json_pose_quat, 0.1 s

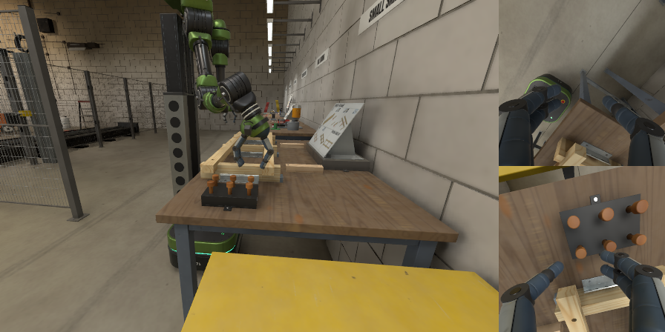R 386 -678 121, -7 1 -100, -99 11 7, 54, tips 0 -36 145, 12 35 146, -12 35 147. L 71 610 148, 0 0 -100, 87 49 0, 60, tips 0 39 146, 12 -38 146, -12 -38 147. Base. Camera 440 -1326 306, -9 95 -29, 99 10 1
{"right": {"position": [0.386, -0.678, 0.121], "rotation": [0.025, 0.665, -0.746, -0.026], "gripper": 0.054, "thumb": [0.000, -0.036, 0.145], "index": [0.012, 0.035, 0.146], "middle": [-0.012, 0.035, 0.147]}, "left": {"position": [0.071, 0.610, 0.148], "rotation": [0.002, 0.503, 0.865, 0.000], "gripper": 0.060, "thumb": [0.000, 0.039, 0.146], "index": [0.012, -0.038, 0.146], "middle": [-0.012, -0.038, 0.147]}, "base": [0.000, 0.000, 0.000]}

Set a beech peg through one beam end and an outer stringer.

{"right": {"position": [0.386, -0.677, 0.121], "rotation": [0.025, 0.665, -0.746, -0.027], "gripper": 0.053}, "left": {"position": [0.068, 0.612, 0.148], "rotation": [-0.001, 0.500, 0.866, 0.000], "gripper": 0.061, "index": [0.012, -0.039, 0.146], "middle": [-0.012, -0.039, 0.147]}}
